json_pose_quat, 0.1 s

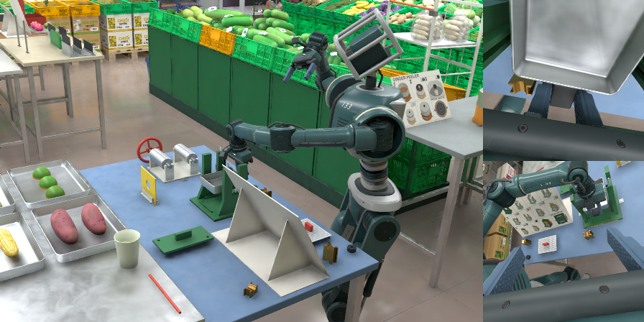R 265 -220 1322, 47 63 -62, 58 -75 -33, 110. L 473 -76 961, -15 -9 -98, 51 -86 0, 28. Base. Camera 575 1844 1861, -5 -92 -40, -100 4 3
{"right": {"position": [0.265, -0.220, 1.322], "rotation": [0.277, -0.871, -0.224, -0.339], "gripper": 0.110}, "left": {"position": [0.473, -0.076, 0.961], "rotation": [0.025, 0.961, 0.263, -0.087], "gripper": 0.028}, "base": [0.000, 0.000, 0.000]}

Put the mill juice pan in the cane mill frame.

{"left": {"position": [0.473, -0.076, 0.930], "rotation": [0.025, 0.961, 0.263, -0.083], "gripper": 0.000}}
